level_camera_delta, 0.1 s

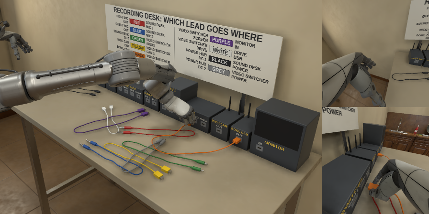R 127 698 1228, 32 89 32, 71 0 -70, 8, tips 16 33 134, 17 64 136, 7 49 67, -11 47 60. L -708 516 1625, 42 91 -2, -6 0 -100, 104, tips 9 10 133, 25 -112 135, 6 -113 135, -11 -113 131. Base. Camera 1609, 0 45 89, 100 0 0

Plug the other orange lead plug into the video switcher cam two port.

R500500500500500500492t501517495i503484494m500500501r500500500 L500500500500500500500 B500500500
